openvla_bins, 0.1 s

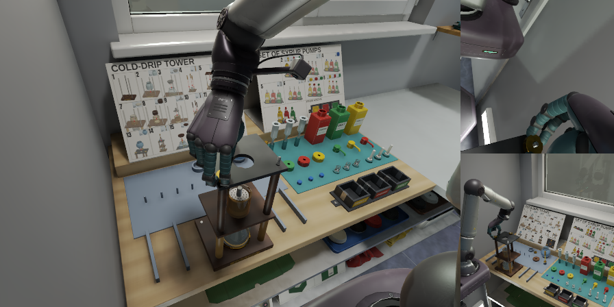R -12 35 430, -5 77 63, -30 59 -75, 15, tips 15 32 123, 25 62 124, 5 62 123, -10 40 63, -21 39 57. Base. Camera 1383, 6 -78 -63

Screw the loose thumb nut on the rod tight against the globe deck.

128 128 128 125 158 153 0 128 128 127 128 128 128 128 128 128 128 128 127 128 128 128 128 128 128
